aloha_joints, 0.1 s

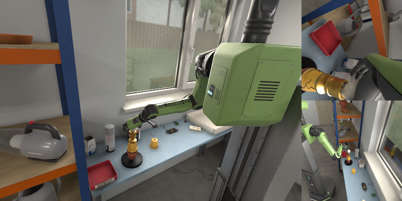R joints -22 40 110 -54 -6, 378 -432 268, 5 -65 -75, 95 27 -18, 69, tips 15 5 124, 21 89 125, 4 89 125, -12 90 122. Torso joints 937. Base. Camera 381 423 812, -12 -92 -36, -99 10 7
[-0.388, 0.700, 1.925, -0.948, -0.104, 0.72, 0.015, 0.005, 0.124, 0.021, 0.089, 0.125, 0.004, 0.089, 0.125, -0.012, 0.090, 0.122, 0.937, 0.000, 0.000, 0.000]

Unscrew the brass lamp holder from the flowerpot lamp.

[-0.371, 0.658, 1.846, -0.885, -0.116, 0.73, 0.015, 0.005, 0.124, 0.021, 0.090, 0.125, 0.004, 0.089, 0.125, -0.012, 0.090, 0.122, 0.937, 0.000, 0.000, 0.000]
